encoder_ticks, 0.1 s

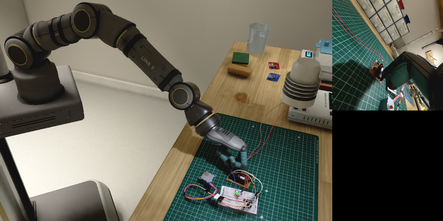R joints 39 59 -21 63 -9 7 18, 460 -547 28, 0 -35 -93, 57 -77 29, 0, tips 18 37 68, 15 39 104, 5 37 63. Torso joints 515. Camera 117 -951 559, 31 76 -58, 93 -38 0
2493,2714,1806,2770,1944,2130,2252,0,18,37,68,15,39,104,5,37,63,515

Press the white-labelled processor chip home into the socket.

2495,2715,1807,2770,1944,2129,2251,0,18,37,68,14,41,105,5,37,63,515
